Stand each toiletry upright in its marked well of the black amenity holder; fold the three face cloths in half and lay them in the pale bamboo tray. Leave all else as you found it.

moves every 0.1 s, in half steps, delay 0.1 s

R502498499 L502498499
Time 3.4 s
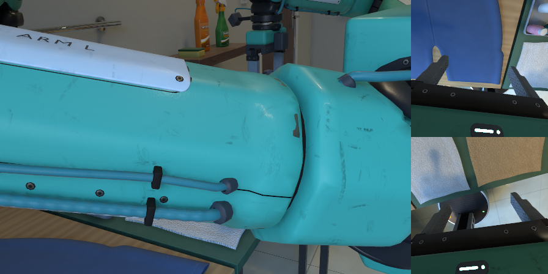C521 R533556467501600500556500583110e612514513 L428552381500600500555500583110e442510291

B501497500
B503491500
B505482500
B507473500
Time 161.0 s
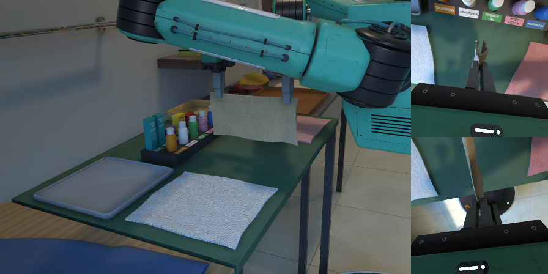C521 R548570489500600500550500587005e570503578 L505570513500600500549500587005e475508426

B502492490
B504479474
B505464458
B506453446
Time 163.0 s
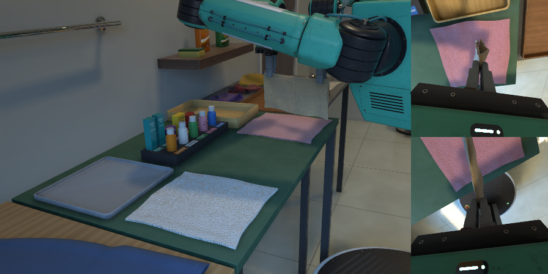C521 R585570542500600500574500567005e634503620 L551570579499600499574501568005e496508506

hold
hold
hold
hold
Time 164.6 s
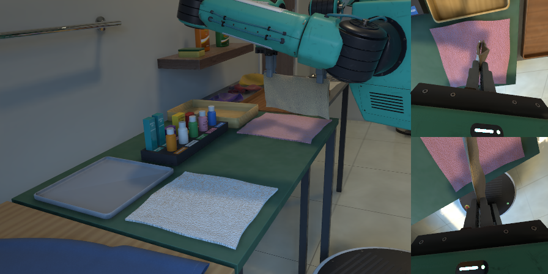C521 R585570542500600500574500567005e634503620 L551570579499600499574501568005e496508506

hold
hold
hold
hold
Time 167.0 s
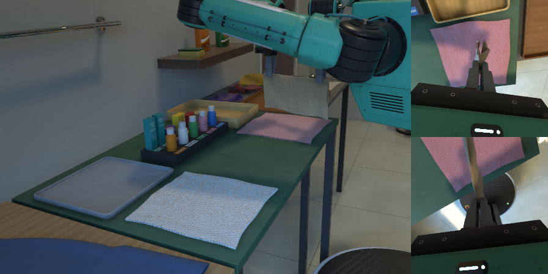C521 R584570543500600500574500567005e633503620 L550570579499600499573501568005e496508506

R475490514502496503500 L469490508504496502500
R466488517504494502500 L459488510504494502500
R458486520505492504500 L449486514505492504500
R452486525505492504500 L441486515506492506500
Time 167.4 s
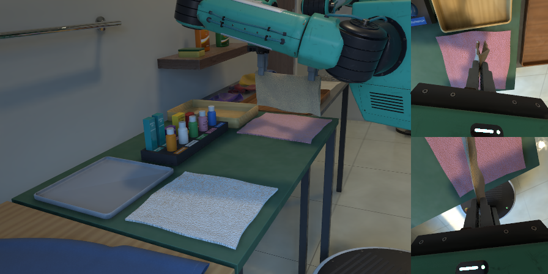C521 R578568546498600502571500570005e633503620 L543568581498600501571501571005e494508504

R447486528506492506500 L436486516506490506500
R444490527506490506500 L433488515506490506500e492498481
R443492526504490507500 L433490515506490506500e493498483
R443494526505490508500 L433492515507490507500e493502486
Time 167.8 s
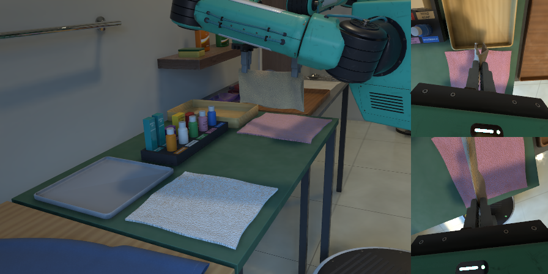C521 R565566552495600505566500575005e630504618 L528566585494600505565500576005e492508499

R444494525505490508500 L432496513507490507500e493504486
R443496523505490508500 L431498512505490508500
R442498524505490508500e481504489 L433498511505490508500
R442498524505490508500e481502489 L433496511505490508500
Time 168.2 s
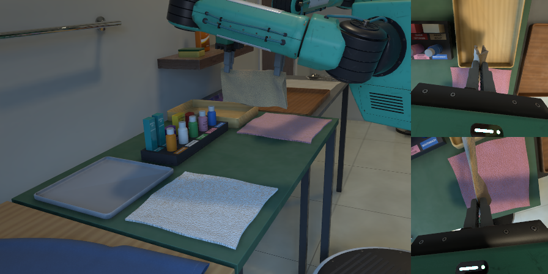C521 R552566558489599508561500580005e627505616 L512566587489599508560500580005e491508495

R443498523505490508500 L433496511505490508500
R442500524505490508500 L432498513505490508500
R442498524504490507500 L434498512505490508500
R442498524504490507500 L434498512505490508500
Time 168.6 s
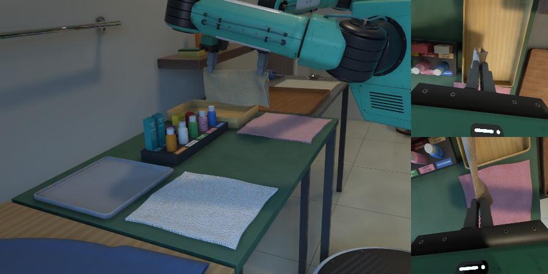C521 R539566563483598511555500584005e622506614 L497565590483598511553500585005e489509493

R442500524505490508500 L434500512505490508500
R443502526504490509500 L434502512504490507500
R442504524503490508500 L435504514504492507500e503504512
R443508523 L440506518
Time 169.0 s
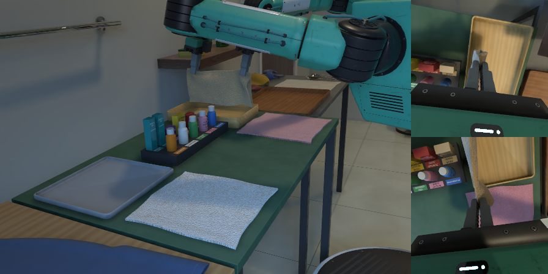C521 R525566569478597512548500587005e618508611 L482566592477597513547500588005e489511493

R447508518502498503500 L445508519502498503500
R457508514 L456510517
R467508512 L468506514
R481504508 L479502509
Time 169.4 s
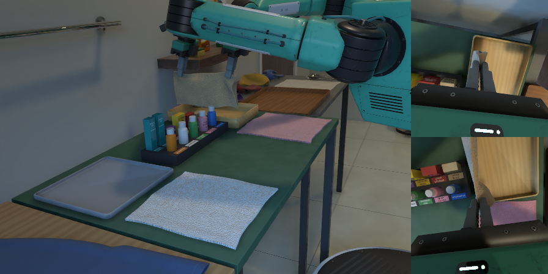C521 R514569573476596513547500588005e612512607 L470569596476596513546499589005e489513496

R491500504 L489500505
R497500499
L500498500
hold
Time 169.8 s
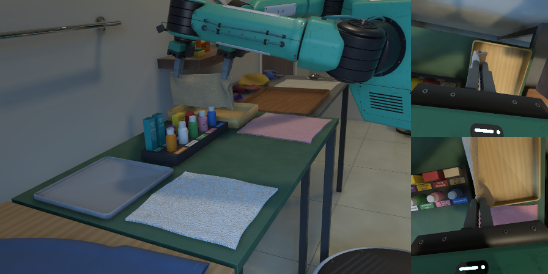C521 R511569574476596513547500588005e610513605 L468569597475596513546499589005e490514497

hold
hold
hold
hold
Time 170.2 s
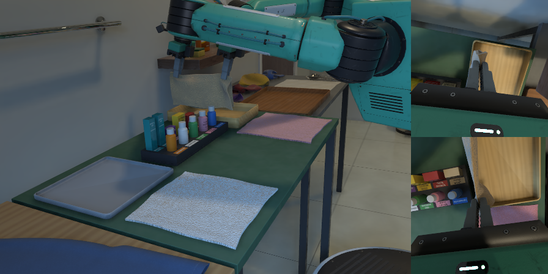C521 R511569574476596513547500588005e610513605 L468569597475596513546499589005e490514497

hold
hold
hold
R503500501499500498500 L503502501499500498500
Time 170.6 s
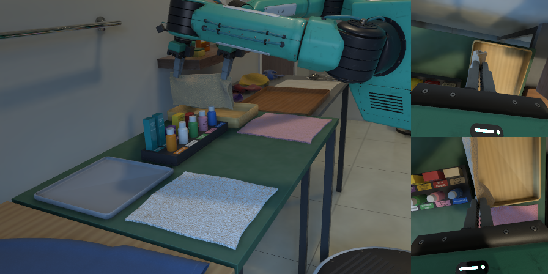C521 R511569574476596513547500588005e610513605 L468569597475596513546499589005e490514497

R504504499497500495500 L503506501497500495500
R504512499495500492500 L503512501495500492500
R504518499492500488500 L504518499492500488500
R504524499492500484500 L504524499491500487500
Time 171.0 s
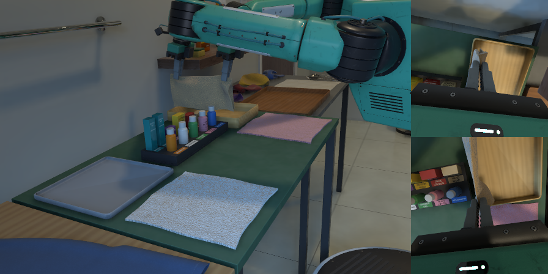C521 R512572574480598510547500588005e609514605 L468571597480598510546500589005e490516499

R504528499491500482500 L503528501491500482500
R506528501491498482500 L503528501490498481500
R507528503491498482500 L506528501491498482500
R510528508493500486500 L509528506495500484500
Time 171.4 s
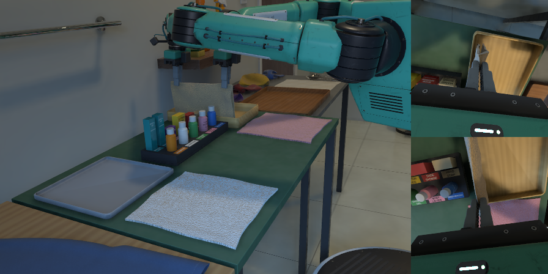C521 R512578574494600503547500588005e605520602 L468578597494600503546500589005e491520504

R512528511495500492500 L510526512500500488500
R515522519497500495500 L512522518504500492500e509518525
R515520523 L515518523508500495500e508512516
R516516525500500500500 L519516526514500493500
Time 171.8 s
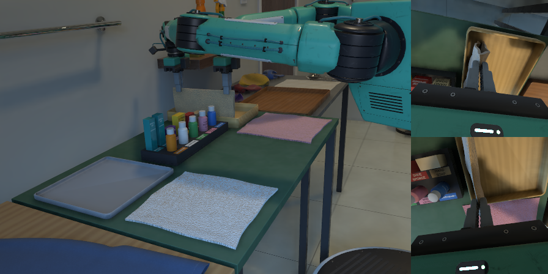C521 R514584578500600500547500588005e604524602 L470584601503600504546495589005e493525508

R518514524 L516514525518500491500
R516514525498500501500 L515512523519500490500
R515514523497500502500 L517514522519500490500
R516516525495500503500 L517516522521500491500
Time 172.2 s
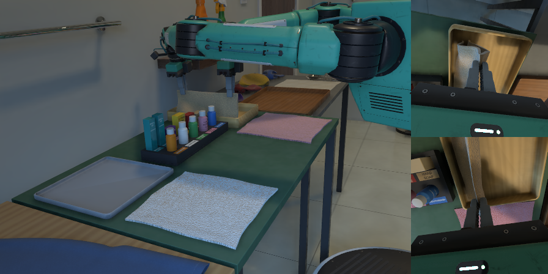C521 R517588583500600499547501588005e607526606 L473588606509598516545481587005e492528508

R515516523493500504500 L515516523521500491500
R515518523493500504500 L515518523518500491500
R517520522493500504500 L518520524518500491500
R515522523492500503500 L517522522518500491500
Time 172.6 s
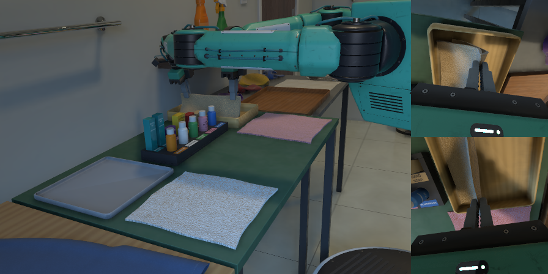C521 R520592588497600494547506588005e612529611 L476592612516594530543466584005e491534505

R514522522492500503500 L516522521518500491500
R514522522493500504500 L513524520514498493500
R513524520493500504500 L513524520512498492500
R513526520495500503500 L515524519510500493500
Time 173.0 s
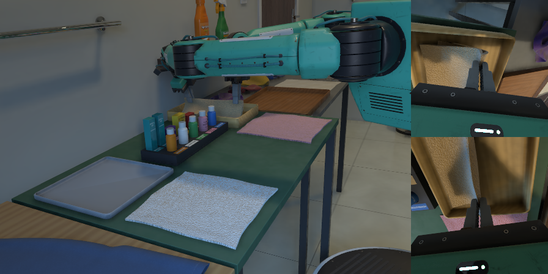C521 R523598594495599489547512587005e617534615 L478598617521589541541454579005e490541504

R512526518495500503500 L514526517508500497500
R513524516495500503500 L513524516506500498500
R510520512 L512520514506500498500e509516518
R508514509498500501500 L508512509505500497500e508510512
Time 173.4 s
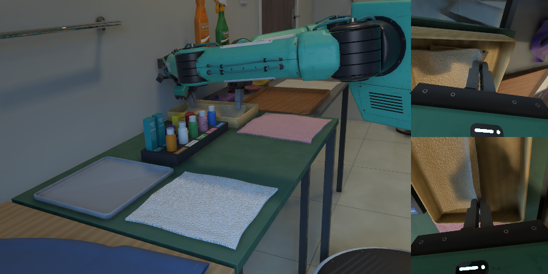C521 R525604597493599485546516587005e621539618 L480604621524586545539449576005e491546506

R506508506498500501500 L505506504
hold
hold
hold
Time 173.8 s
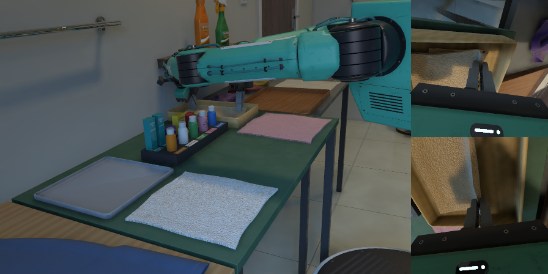C521 R525606599492599485546517587005e622540619 L481606622525585546539447576005e492547507

hold
hold
R503496501 L504498499
hold
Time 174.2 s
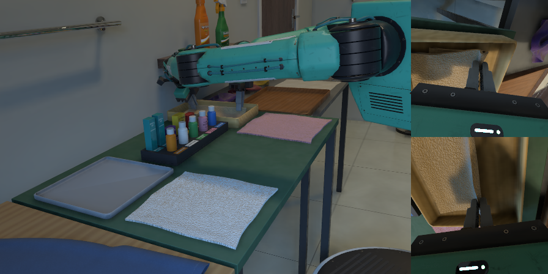C521 R525606599492599485546517587005e622540619 L481605622525585546539447576005e492547507

L504496499
R504498499
hold
hold
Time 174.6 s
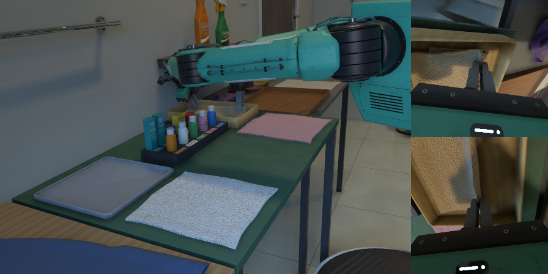C521 R526605599492599485546517587005e622540619 L481605622525585546539447576005e492547507

R502498499498500501522 L502498499500500500522
hold
hold
hold
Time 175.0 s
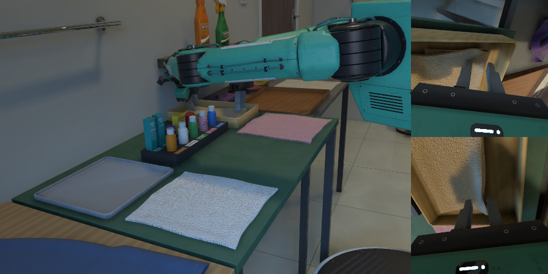C521 R526606599492598484546518587027e622540619 L481605622525585546539447576026e492547507

hold
R503494501 L504494499
R504488502 L506488501503500501500
R506480501 L506478501
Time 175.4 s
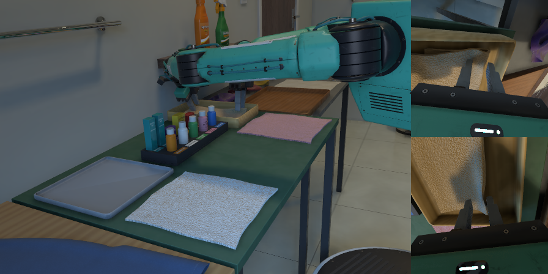C521 R526605599492598484546518587027e622540619 L481605622525585547539447576027e492547507

R503470498 L503468498
R501462490503500501500 L499460491
R498458479504500499500 L495454482
R499454472505500497500e488468489 L497452473498502501500
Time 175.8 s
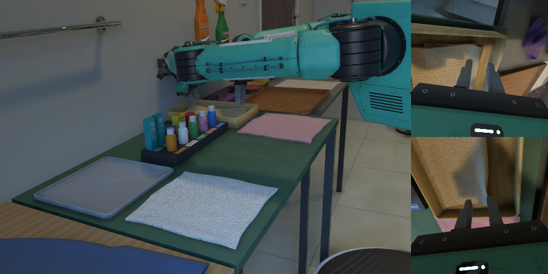C521 R526598598492599485546517587027e623537620 L481598621525584547539446575027e491544505

R502454470505500497500e485466488 L501454468
R514460470507500496500 L512458468492500505500
R525466469508500495500 L523464466487500509500
R531466468511500495500 L531466468484500508500
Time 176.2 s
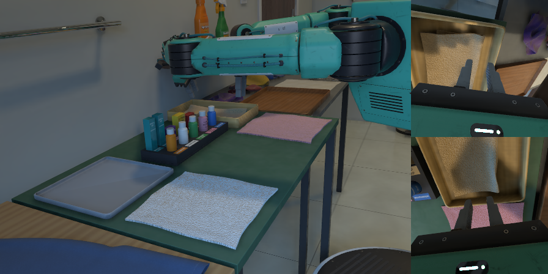C521 R527590591495599490547511588027e621530618 L482589614523587544540451577027e488539499

R532470469511500495500 L530470469482500509500e502460499
R527474472508500495500 L527472472484500508500
R522478479507500496500 L523476477487500506500
R516484485505500497500 L516486485493500504500
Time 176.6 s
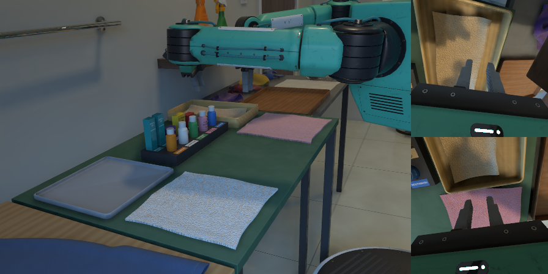C521 R533583585498600498547503588027e621523618 L488583608517593533543462582027e487530497

R512492490 L511492491495502503500
R507496496502500499500 L507494496
hold
hold
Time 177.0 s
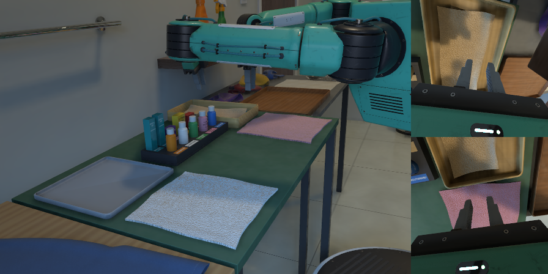C521 R534582583499600500547500588027e621521617 L490582606516594530544466583027e487528497

L503498498
R504498499500500500530 L503498498500500500530
R511498495 L511498495498500501500
R519498490 L519498490497500502500
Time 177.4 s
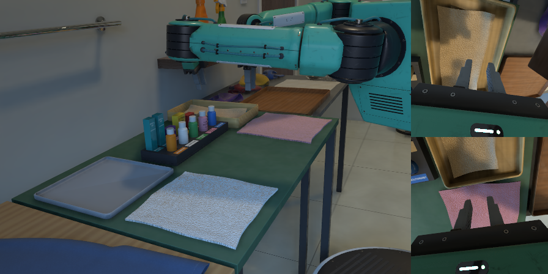C521 R534582583500600500547500588039e621521617 L490582606516594530544466583039e487528497

R533500478 L537500480493500504500
R548500468500502500500 L552500470490500507500
R563500461e528490517 L565500464487502506500
R571502456499502498500e531488518 L575502458486502507500
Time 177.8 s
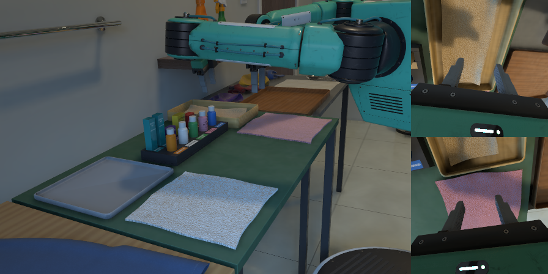C521 R542582578500600500548500588057e625520619 L499582601512596525545473585057e487526495

R574504452499504498500 L579504456484502508500
R576504452 L577502454484504508500
R575502453500502500500 L576502455484504508500e509476513
R575504453500504500500 L577504457484504508500
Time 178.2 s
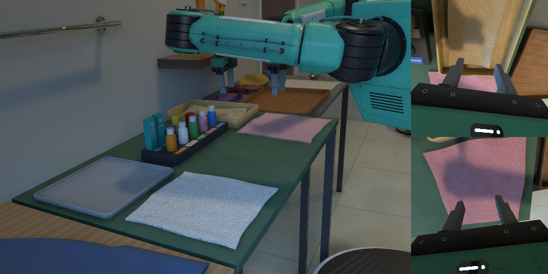C521 R558583568500600500550500587057e631518623 L515583592507599513548485586057e487522495

R574512452499504498500 L576510460484504508500
R570524454499504498500 L574522459484504508500
R562540459 L564538463490502507500
R554554465 L555554467495502503500
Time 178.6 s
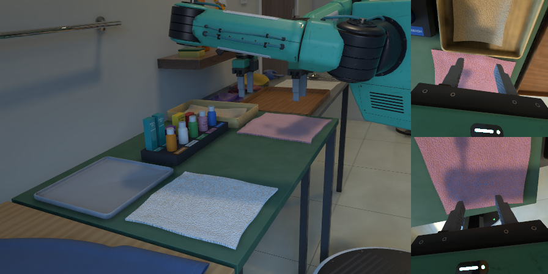C521 R574587558500600500552500585057e635518625 L531587583501600502551498586057e490518500

R539560472497502499500 L540560474e503526515
R526558481 L528558481e503522512
R515544490e494522499 L517544489
R510528493e497510499 L510526493
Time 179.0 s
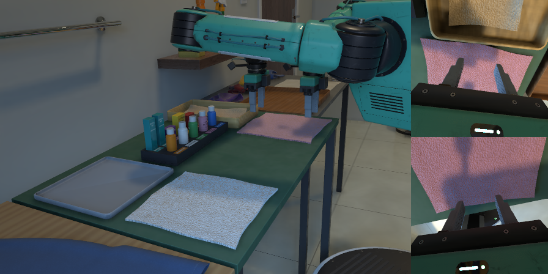C521 R581600552500600499553501585057e634525626 L539600578500600500552500586057e490523503

Re500506500 L505510497
R503502498
L503498501
hold
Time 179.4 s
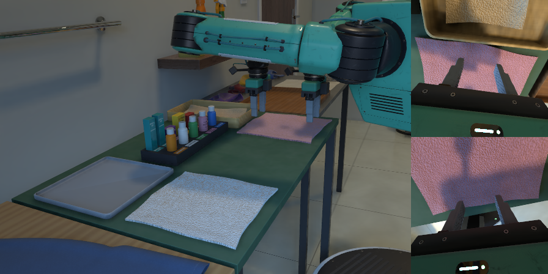C521 R582603552500600499553501585057e634526626 L540603578500600500552500586057e490525503

L502498499
hold
hold
R499500498 L499498498
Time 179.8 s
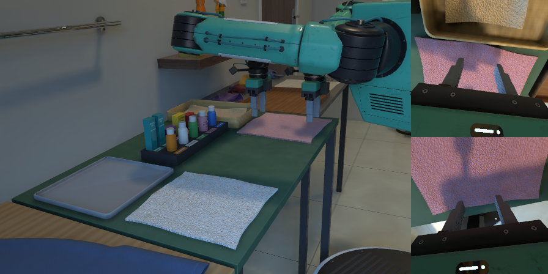C521 R582603552500600499553501585057e634526626 L540603578500600500552500586057e490525503

hold
hold
hold
R502504499503500501500 L503506501500502500500
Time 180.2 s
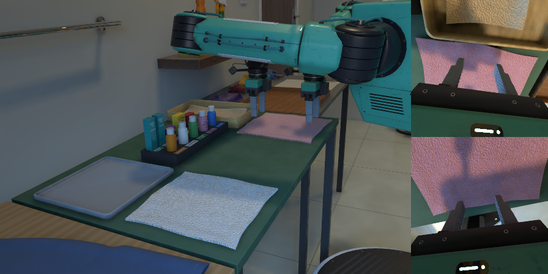C521 R581603552500600499553501585057e634527626 L540603578500600500552500586057e490525503

R502512499503502501500 L503512501
R502518499 L502518499
R502522499 L502520499
R502522499 L502522499
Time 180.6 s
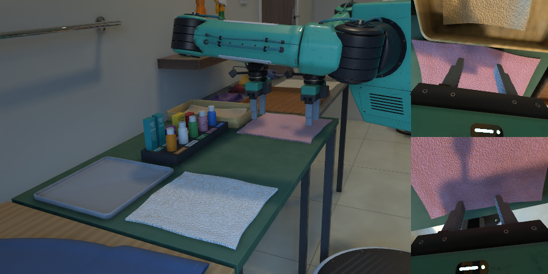C521 R581606552500600500554500584057e633528625 L540606578500600500553500585057e490526503

R502518499 L502520499
R502514499 L502514499
R500512500 L502510499
R500508500 L502508499
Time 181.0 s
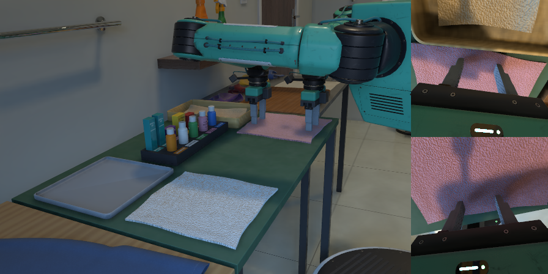C521 R581610552500600500554500584057e632531625 L540610578500600500552500585057e490529504

R502504499 L502506499
R502502499
R502502499 L502504499
hold
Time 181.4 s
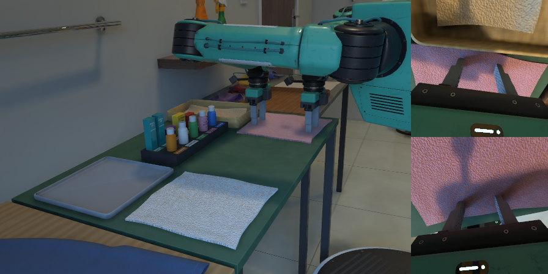C521 R581611552500600500554500584057e632532625 L540611578500600500552500585057e490529504

hold
R502502499500500500497 L502504499500500500497
hold
R502500499500500500497 L502504499500500500497
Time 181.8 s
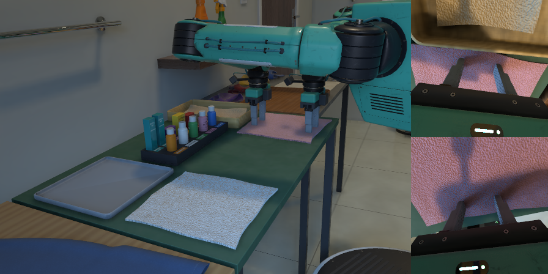C521 R581611552500600500554500584054e632532625 L540611578500600500552500585055e490530504

hold
R503500501500500500497 L502502499500500500497
hold
R502500499500500500497 L502504499500500500497
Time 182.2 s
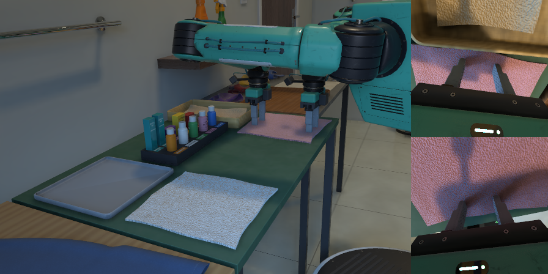C521 R581611552500600500554500584049e632532625 L540611578500600500553500585051e490529504

hold
R502502499500500500497 L502502499500500500497
hold
R502500499500500500497 L502504499500500500497
